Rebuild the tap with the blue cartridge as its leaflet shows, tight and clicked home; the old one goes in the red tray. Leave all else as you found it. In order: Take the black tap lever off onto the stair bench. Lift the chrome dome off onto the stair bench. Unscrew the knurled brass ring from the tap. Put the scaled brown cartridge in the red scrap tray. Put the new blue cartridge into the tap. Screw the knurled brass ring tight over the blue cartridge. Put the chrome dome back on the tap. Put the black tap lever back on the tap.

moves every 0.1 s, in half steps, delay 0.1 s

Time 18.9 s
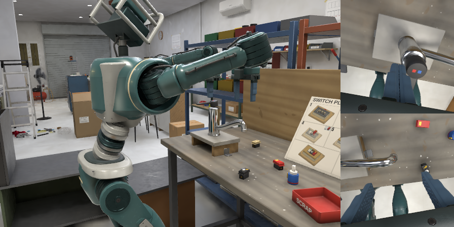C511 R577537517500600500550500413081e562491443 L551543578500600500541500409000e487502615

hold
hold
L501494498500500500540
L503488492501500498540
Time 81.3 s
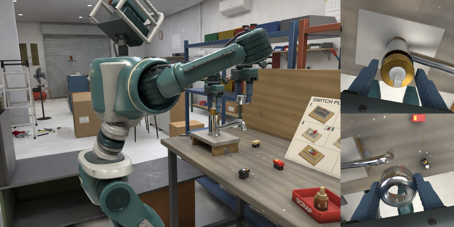C511 R575538514500600500541500409054e561489441 L554559569500600500549500413060e492509612

L500500500500386500500
L500498500500386500500e497490501
L500500500500386500500
L500500500500386500500
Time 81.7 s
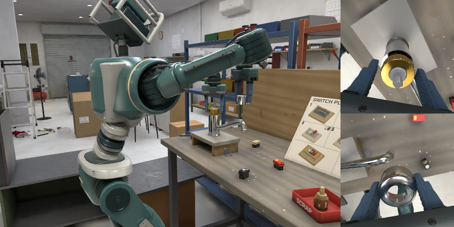C511 R575538514500600500541500409054e561489441 L554560569500600500597500478060e492508611

L500500500498390499500
L500500500498408499500e496492502
L500500500500434500460
L500500500500464500460
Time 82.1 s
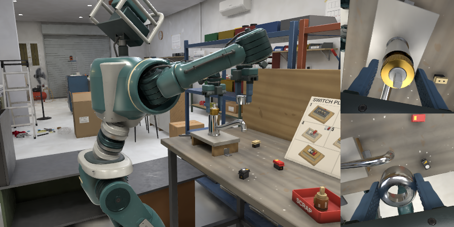C511 R575538514500600500541500409054e561489441 L554559569500600500585500552060e492506612

L500500500500486500460
L498498499500498500460
L498498499500502500490
L498498499500502500490
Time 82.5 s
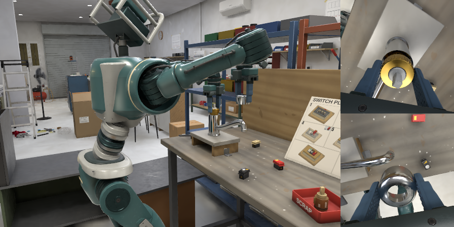C511 R575538514500600500541500409054e561489441 L555559569501600500576499566049e492506611

L498498499500500500490
hold
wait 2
L498500499500530500500
L498500499500560500500
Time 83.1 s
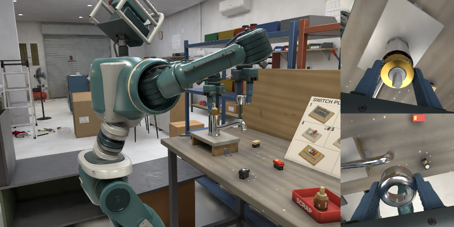C511 R575538514500600500541500409054e561489441 L555559569501600500577499564049e492506611

L498500499500588500500
L498500499500606500500e500500500
L498500499500614500500
L498500499500616500500
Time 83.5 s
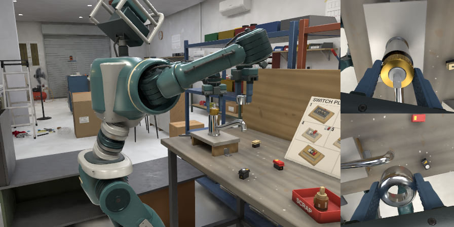C511 R575538514500600500541500409054e561489441 L555560569500600500600500504049e492507612

L498500499500616500500
R500498500 L498500499500616500500e500502500
L498500499501616498500
L498500499501616498500
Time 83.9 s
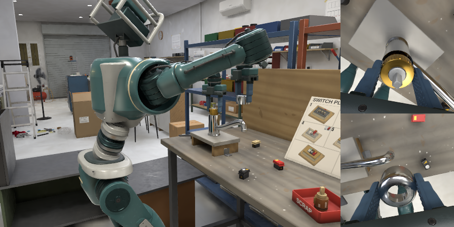C511 R575538514500600500541500409054e561489441 L554560569500600500570500428049e492508611

R500500500 L498500499500616500500
L498500499500616500500e499504502
L498500499500616500500
L498500499500616500500
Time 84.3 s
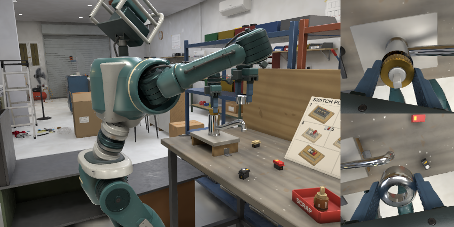C511 R575538515500600500541500409054e561489441 L554560569500600500493500400049e492510612

L498500499500616500500e500502500
L498500499500614500500
L498500499500614500500
L498500499500616500500
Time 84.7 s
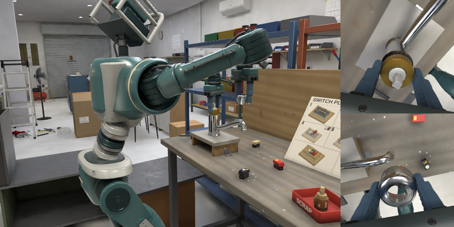C511 R575538514500600500541500409054e561489441 L554560569500600500422500438049e492510612

L498500499501616498500e500498500
L498500499501616498500
L498500499500616500500
L498500499500616500500
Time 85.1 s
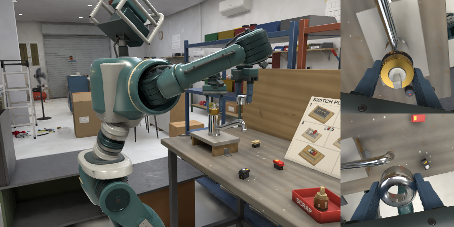C511 R575538514500600500541500409054e561489441 L555560569500600500401500517049e493511611

L498500499498614499500e499500502
L498500499498614499500
L498500499498616499500
L498500499498616499500
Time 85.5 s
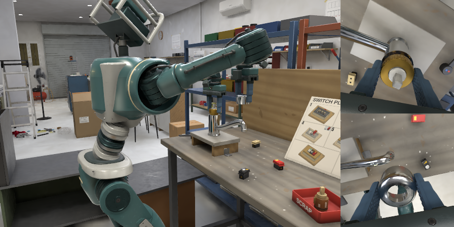C511 R575538514500600500541500409054e561489441 L555560569500600500446499584049e493511611

L498500499498616499500e499500502
L498500499498612499500
L498500499498592499500
L498500499498566499511
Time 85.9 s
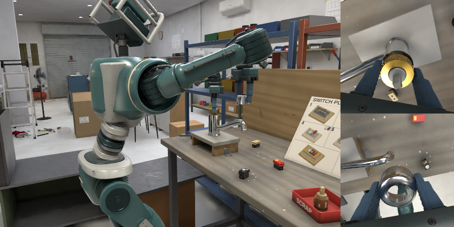C511 R575538514500600500541500409054e561489441 L555560569500600501524499597049e493512611

L498500499500538500500
hold
hold
hold
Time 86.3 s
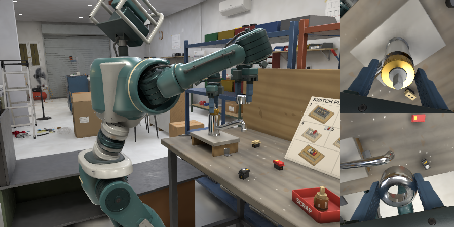C511 R575538514500600500541500409054e561489441 L554560569500600501546499589060e493513611

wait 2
L500500500500472500500
L500500500500442500500e500496500
L500500500500414500500
L500500500500396500500
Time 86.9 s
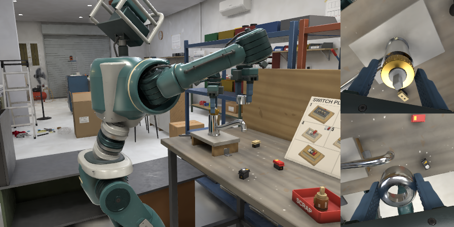C511 R575538514500600500541500409054e561489441 L554560569500600501527499596060e493513611

L500500500500388500500e496496502
L500500500500386500500
L500498500500386500500
L500498500498386499500e500492500
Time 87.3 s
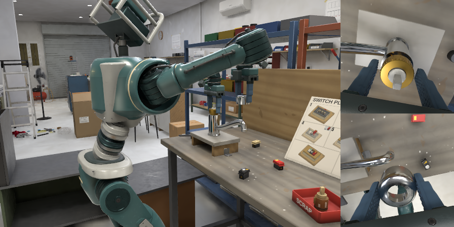C511 R575538514500600500541500409054e561489441 L554560569500600501451500587060e493512611

L500500500500386500500
L500500500500386500500
L500500500500386500500
L500500500500386500500e500498500
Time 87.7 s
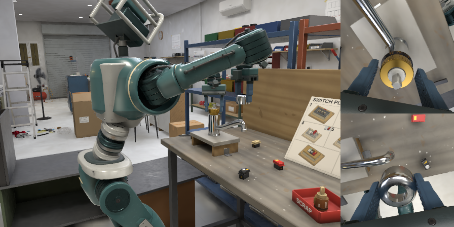C511 R575538514500600500541500409054e561489441 L554560569500600500402500522060e492511611

L500500500499386502500
L500500500500386500500e496494502
L500502500500384500500
L500500500500384500500
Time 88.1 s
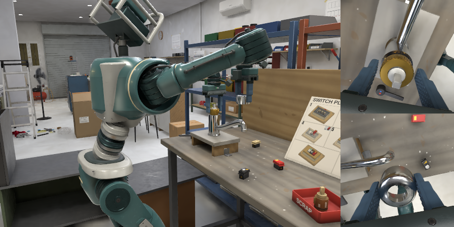C511 R575538514500600500541500409054e561489441 L554560569500600500418500442060e492511611

L500500500500386500500e496494502
L500500500500386500500
L500498500500386500500
L500500500498386499500e500494500
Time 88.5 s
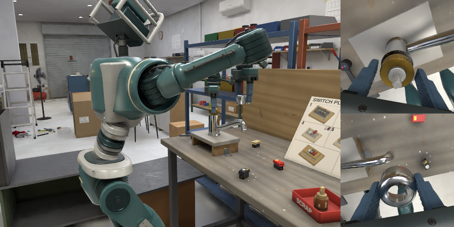C511 R575538514500600500541500409054e561489441 L554560569500600501488501401060e492510611

L500500500498386499500
L500500500500386500500
L500500500499386502500
L500500500499386502500e501494498
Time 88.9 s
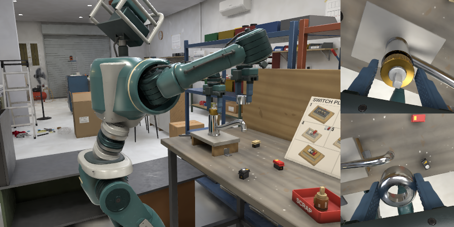C511 R575538514500600500541500409054e561489441 L554560569500600500566500425060e492509612

L500500500500386500500
L500500500500386500500e497488501
L500500500500386500500
L500498500500390500500
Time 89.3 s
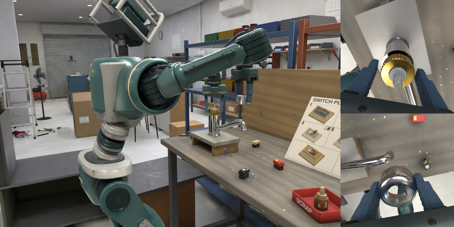C511 R575538514500600500541500409054e561489441 L554560569500600500600500498060e492508611

L500500500500408500500
L500500500500434500460
L500500500500464500460
L500500500500486500460
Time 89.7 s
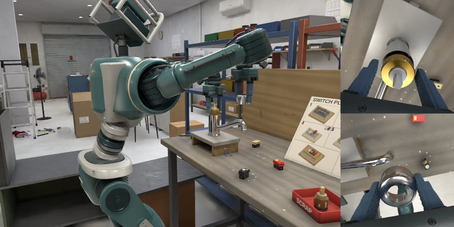C511 R575538514500600500541500409054e561489441 L554560569500600500580500560059e492507611

L498500499500498500460
L498500499500500500490
L498500499500500500490
L498500499500500500490
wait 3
L498500499500530500500e501494498
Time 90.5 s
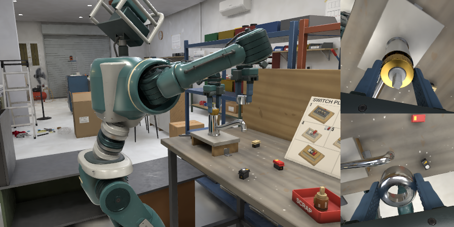C511 R575538514500600500541500409054e561489441 L555560569500600500576500565049e492507611

L498500499500560500500
L498500499500588500500
L498500499500606500500
L498500499500614500500e499506502
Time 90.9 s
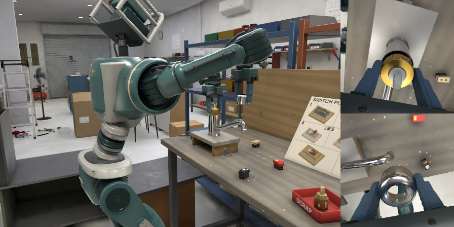C511 R575538514500600500541500409054e561489441 L555560569500600500594500533049e492507611

L498500499500616500500
L498500499500616500500
L498500499500616500500e499506502
L498500499500616500500
